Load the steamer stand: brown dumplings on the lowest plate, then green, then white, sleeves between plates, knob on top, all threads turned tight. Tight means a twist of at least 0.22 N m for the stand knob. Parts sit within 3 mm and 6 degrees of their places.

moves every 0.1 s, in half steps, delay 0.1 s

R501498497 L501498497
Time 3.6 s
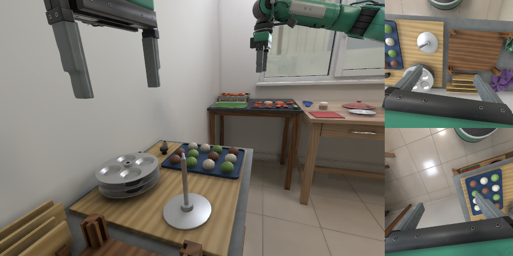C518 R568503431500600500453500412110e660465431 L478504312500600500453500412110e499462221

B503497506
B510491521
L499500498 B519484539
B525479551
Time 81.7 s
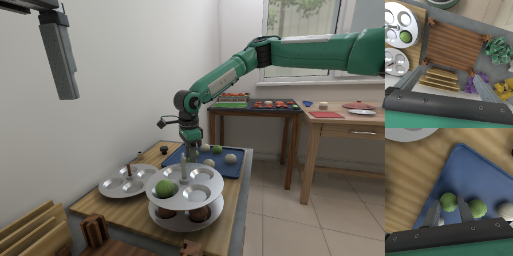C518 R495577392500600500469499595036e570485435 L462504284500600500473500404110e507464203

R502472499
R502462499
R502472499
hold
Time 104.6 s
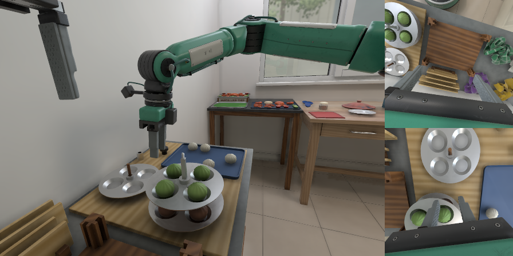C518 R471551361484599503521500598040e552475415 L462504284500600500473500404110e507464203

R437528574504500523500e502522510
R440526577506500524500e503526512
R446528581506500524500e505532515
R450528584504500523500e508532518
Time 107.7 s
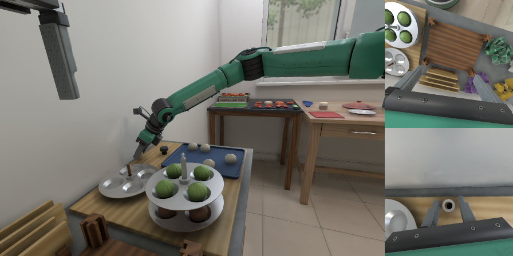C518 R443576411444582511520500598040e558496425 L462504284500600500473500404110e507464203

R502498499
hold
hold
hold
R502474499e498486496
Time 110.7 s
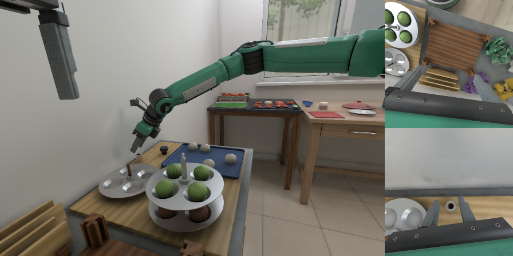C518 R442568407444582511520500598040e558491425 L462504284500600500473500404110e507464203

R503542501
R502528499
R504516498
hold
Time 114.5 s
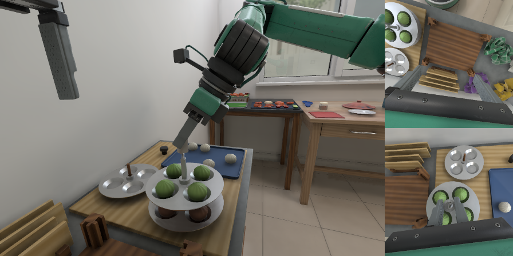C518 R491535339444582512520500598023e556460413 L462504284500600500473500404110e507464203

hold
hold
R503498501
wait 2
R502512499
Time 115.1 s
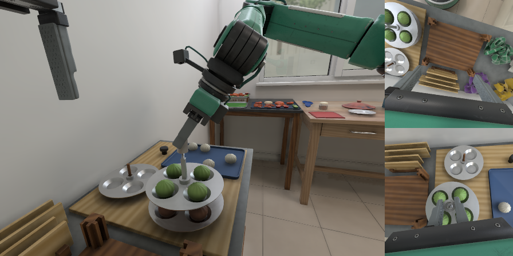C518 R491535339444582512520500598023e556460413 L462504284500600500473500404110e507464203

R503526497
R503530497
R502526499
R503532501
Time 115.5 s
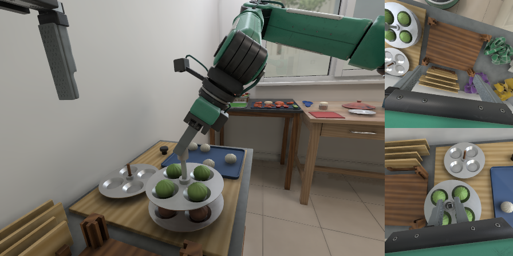C518 R491541339444582512520500598023e554464413 L462504284500600500473500404110e507464203

R503542501e487524495
R503542501e487522495
R502536499e489520494
R503524501e492518497
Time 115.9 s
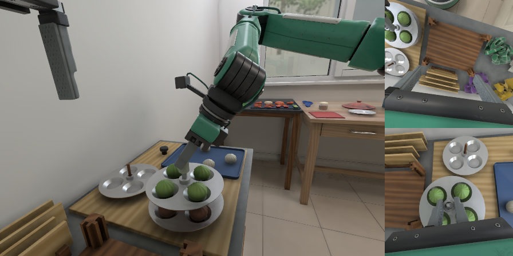C518 R491550339444582512520500598023e552468412 L462504284500600500473500404110e507464203

R504516500
R504506500
hold
hold
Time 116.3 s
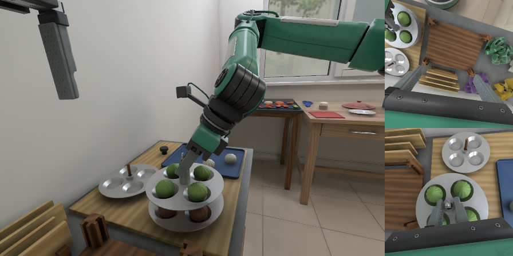C518 R491552339443581512520500598023e551470412 L462504284500600500473500404110e507464203

hold
R503502501499500498517
R503498501
R498476501
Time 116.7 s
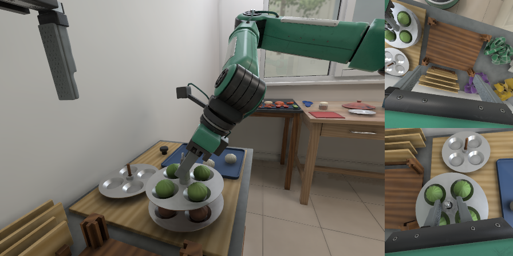C518 R491553339444582512520500598040e551470412 L462504284500600500473500404110e507464203

R490456502501502502500
R460464509501504502500
R429484517500504500500e491504489
R412506524499506498500e485514485
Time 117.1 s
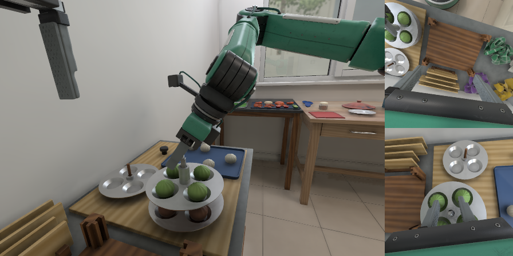C518 R485546340444582513522500598040e552468412 L463504284500600500473500404110e507464203

R413518530498506501503e482524484
R417524539499506503500e484530489
R423524548501504502500
R431524555500504500500
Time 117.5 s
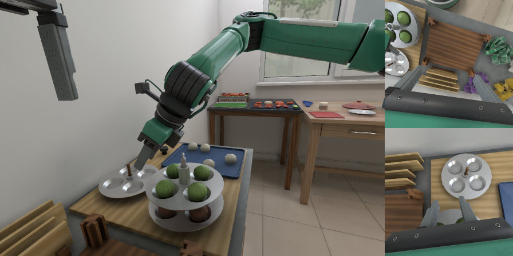C518 R464551349445582516527500596043e548473409 L462504284500600500473500404110e507464203

R436524564500506500500
R442524572501506502500
R449520571499506503500e499526507
R463516560e497518503
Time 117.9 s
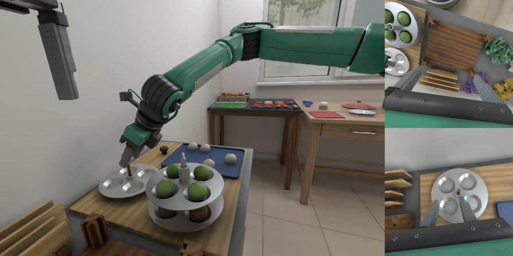C518 R452556362446582518530500595043e548478410 L462504284500600500473500404110e507464203

R474510545501502502500
R488504523
R499500507
hold
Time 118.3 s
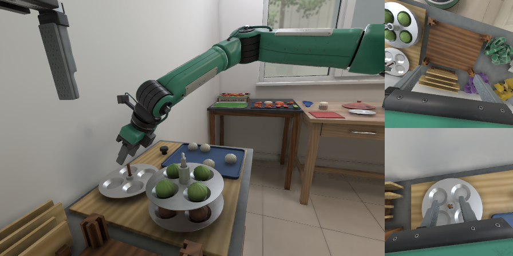C518 R447559370445582518532500595043e548481411 L462504284500600500473500404110e507464203

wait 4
R504498498
hold
R502496499
hold
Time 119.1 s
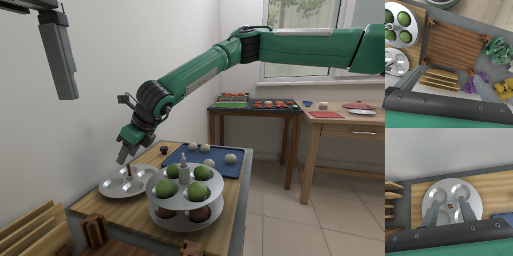C518 R447559370445582518532500595043e548481411 L462504284500600500473500404110e507464203

hold
R502522499
R501546497
R502558499
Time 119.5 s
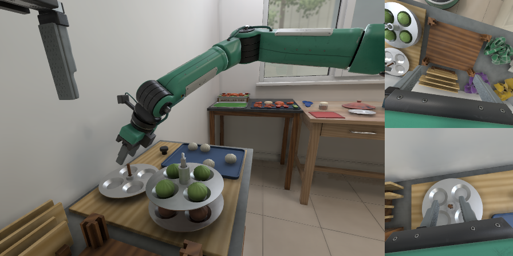C518 R447560370445582518532500595043e547482411 L462504284500600500473500404110e507464203

R502552499
R502538499
R502526499
R503512501
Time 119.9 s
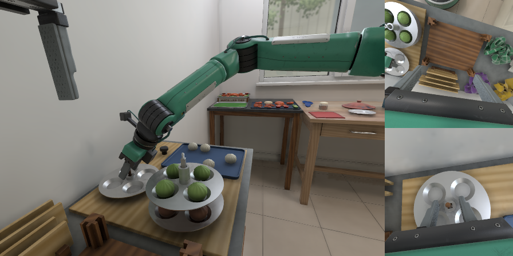C518 R447571369445582519532500595043e546488410 L462504284500600500473500404110e507464203

hold
hold
R504498498500500500460
R502498499500500500460
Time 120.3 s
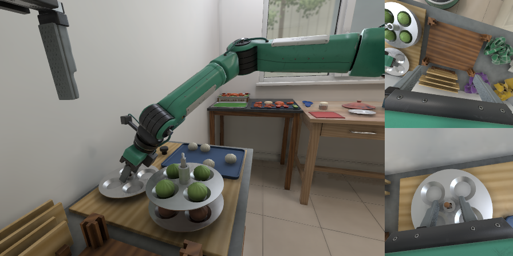C518 R447573370445582518532500595043e546490409 L462504284500600500473500404110e507464203

R502498499500500500460
hold
hold
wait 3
R503472501
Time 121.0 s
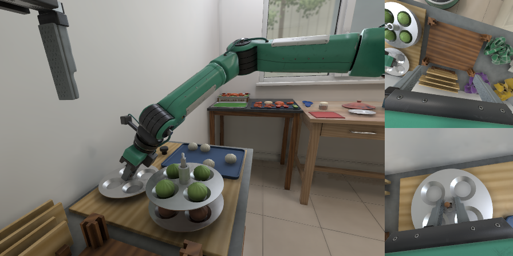C518 R447573369445582518532500595025e545490409 L462504284500600500473500404110e507464203

R503446501e505468502
R503418501e508454503
R504400498e511450504
R512394492e514450507
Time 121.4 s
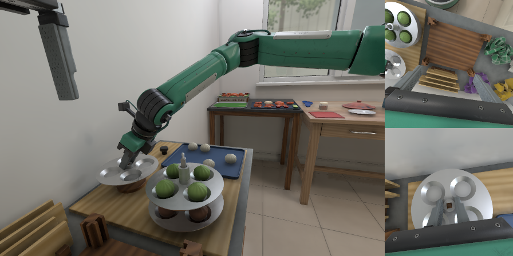C518 R447558369445582518532500595025e548480411 L462504284500600500473500404110e507464203

R525400487500496500500e517450510
R545416473500494500500e520452511
R565434460500494500500e523456512
R578452450500494500500e520464511
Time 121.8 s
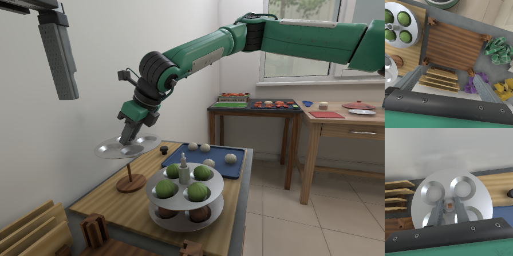C518 R456540363445582517528500596025e553469414 L462504284500600500473500404110e507464203

R582462443500494500500e516470506
R584470443500494500500e514472502
R587474444499494498500e511476500
R587474444499496498500e509474496
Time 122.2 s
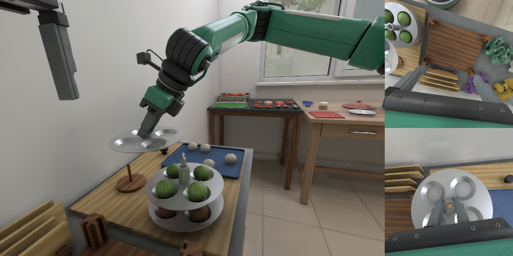C518 R471534352444581514524500597025e556463415 L462504284500600500473500404110e507464203

R585476444500496500500e505474491
R577490448500494500500e500484489
R564504458e495492489
R540520476499496498500
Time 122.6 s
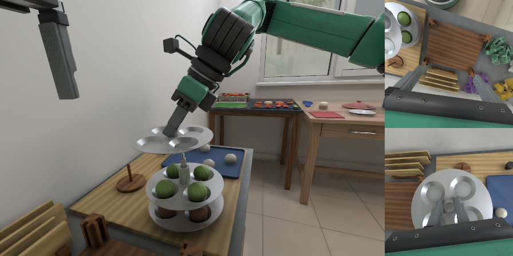C518 R489531340443582512521500598025e558457413 L462504284500600500473500404110e507464203

R517524490
R507518497
hold
hold
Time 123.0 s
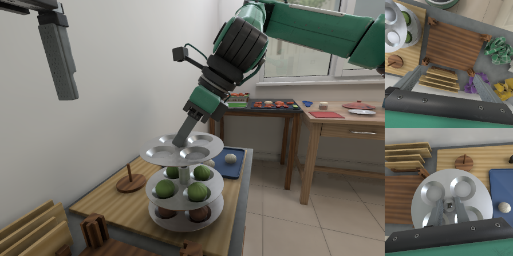C518 R491535338444582511519500598025e557459413 L462504284500600500473500404110e507464203

hold
R503512501
R503526501
R503528501
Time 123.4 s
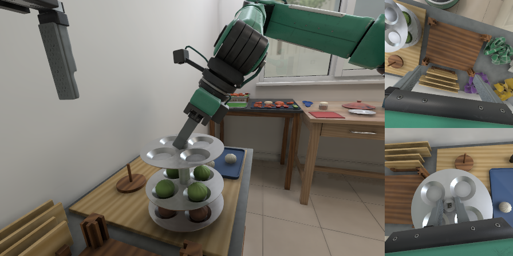C518 R491537338444582511520500598025e556460413 L462504284500600500473500404110e507464203

R503522501
R502520499
R504520498e491510495
R504518500e493508494
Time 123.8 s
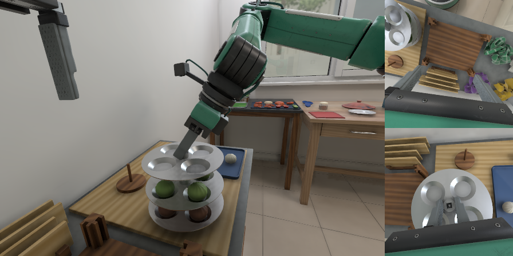C518 R491543338444582511519500598025e554464412 L462504284500600500473500404110e507464203

R503514501
hold
hold
hold
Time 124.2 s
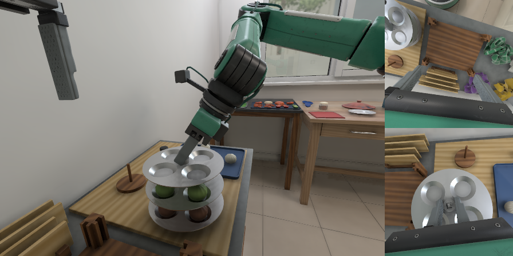C518 R491545338444582511519500598025e554464412 L462504284500600500473500404110e507464203

R503498501500500500517
hold
hold
hold
R503492501
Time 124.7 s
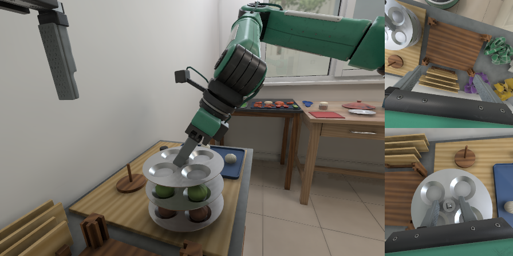C518 R491545338444582511519500598042e554464412 L462504284500600500473500404110e507464203

R503472501
R504450505
R513446529498492490500
R524454559497482479510e563482562
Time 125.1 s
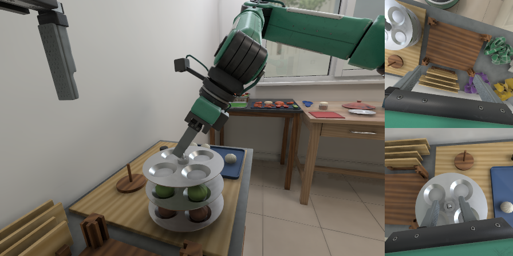C518 R492538339445583511519500598042e555462413 L462504284500600500473500404110e507464203

R533480584497478475500e571502575
R539506592497478475500e571518575
R541520596497478475500e569530570
R538520595499478474500e565530561
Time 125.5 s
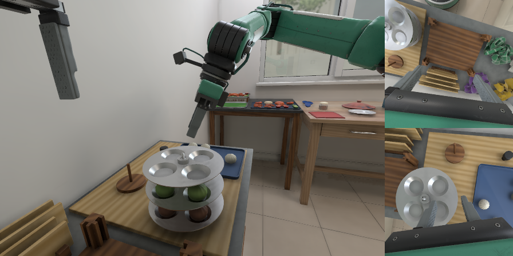C518 R500536360462592500501500600052e575463432 L462504284500600500473500404110e507464203

R537530593503478472500e555532550
R537540588504478474500e543534538
R533556577504476474500e528536529
R528572568506476473500
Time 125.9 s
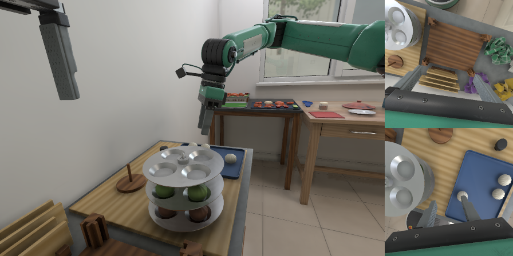C518 R508545379481598496484500599052e585470441 L462504284500600500473500404110e507464203

R521586547508478474500
R513592529507480477500
R508578512506486484500
R503556503503492492500e469518485
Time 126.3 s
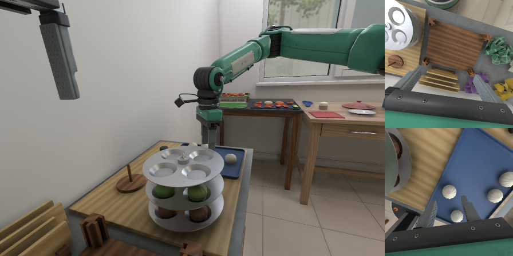C518 R511564387498600499470500595052e581478441 L462504284500600500473500404110e507464203

R504528498e483506490
Re491504495
R502498499
hold
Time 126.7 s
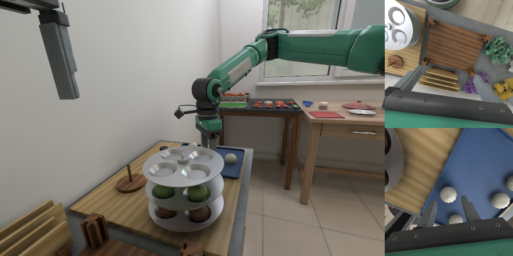C518 R511568386500600500468500595052e579479440 L462504284500600500473500404110e507464203

hold
hold
hold
R501496497
hold
